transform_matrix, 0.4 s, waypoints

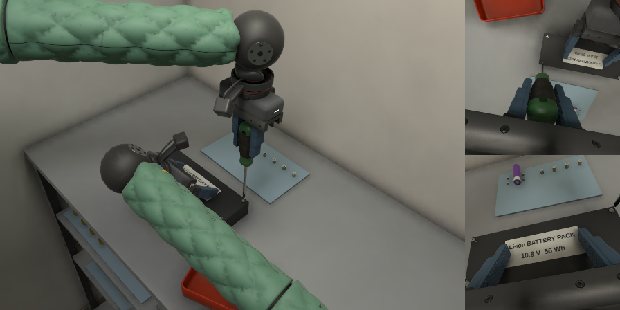R 826 -87 56, 61 -44 -65, -59 -81 0, 100. L 790 -197 204, 0 0 -100, 61 79 0, 32. Base. Camera 208 -237 698, 74 8 -67, 14 -99 4
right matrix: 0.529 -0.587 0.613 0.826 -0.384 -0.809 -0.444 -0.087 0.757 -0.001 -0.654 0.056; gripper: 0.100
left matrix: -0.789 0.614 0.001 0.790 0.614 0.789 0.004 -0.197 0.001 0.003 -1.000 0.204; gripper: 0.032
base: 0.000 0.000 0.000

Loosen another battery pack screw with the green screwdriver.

right matrix: 0.533 -0.587 0.610 0.826 -0.387 -0.810 -0.441 -0.087 0.753 -0.001 -0.658 0.051
left matrix: -0.851 0.525 -0.002 0.790 0.525 0.851 0.004 -0.198 0.004 0.002 -1.000 0.187; gripper: 0.000
